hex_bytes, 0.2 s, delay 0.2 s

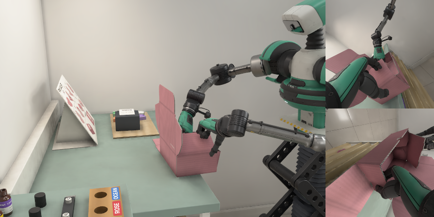R 37 477 1253, -69 72 3, 22 25 -94, 0, tips 16 43 122, 23 58 125, 6 54 124, -10 43 56, -22 42 51. L 153 403 1048, -26 88 39, 21 45 -87, 67, tips 15 -6 125, 24 -86 126, 6 -89 125, -10 -40 66, -21 -39 59. Base. Camera 1377, 0 25 97, 100 1 0

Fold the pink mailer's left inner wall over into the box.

800800800800800800FFF7F37FB7F98008008008008008008008008008008008007F97F28C475A8008248AD80D71B7ED7F38787FA80086C7EF8008007D68027FB7E5800800800
